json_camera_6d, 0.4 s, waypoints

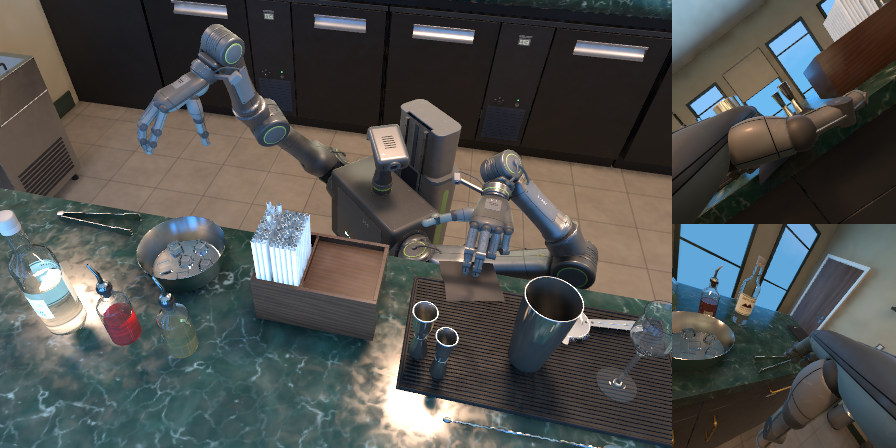R -369 -188 1196, -15 84 52, -81 20 -55, 114, tips 18 -13 147, 25 124 148, 5 125 149, -15 125 145, -33 123 122. L 299 91 1138, -19 96 19, 27 -13 95, 37, tips 135 -34 76, 25 -89 150, 5 -90 149, -12 -48 80, -25 -46 72. Camera 1958, 0 -72 -70
{"right": {"position": [-0.369, -0.188, 1.196], "rotation": [0.562, 0.506, -0.654, -0.814, 0.198, -0.546], "gripper": 0.114, "thumb": [0.018, -0.013, 0.147], "index": [0.025, 0.124, 0.148], "middle": [0.005, 0.125, 0.149], "ring": [-0.015, 0.125, 0.145], "little": [-0.033, 0.123, 0.122]}, "left": {"position": [0.299, 0.091, 1.138], "rotation": [-0.942, -0.235, 0.238, 0.273, -0.131, 0.953], "gripper": 0.037, "thumb": [0.135, -0.034, 0.076], "index": [0.025, -0.089, 0.150], "middle": [0.005, -0.090, 0.149], "ring": [-0.012, -0.048, 0.080], "little": [-0.025, -0.046, 0.072]}}

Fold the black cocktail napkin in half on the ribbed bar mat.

{"right": {"position": [-0.370, -0.188, 1.196], "rotation": [0.558, 0.514, -0.652, -0.817, 0.204, -0.539], "gripper": 0.114, "thumb": [0.018, -0.013, 0.147], "index": [0.025, 0.124, 0.148], "middle": [0.005, 0.125, 0.149], "ring": [-0.015, 0.125, 0.145], "little": [-0.033, 0.123, 0.122]}, "left": {"position": [0.307, 0.087, 1.142], "rotation": [-0.884, -0.330, 0.331, 0.380, -0.097, 0.920], "gripper": 0.036, "thumb": [0.135, -0.034, 0.076], "index": [0.025, -0.089, 0.150], "middle": [0.005, -0.088, 0.149], "ring": [-0.012, -0.047, 0.080], "little": [-0.025, -0.046, 0.072]}}
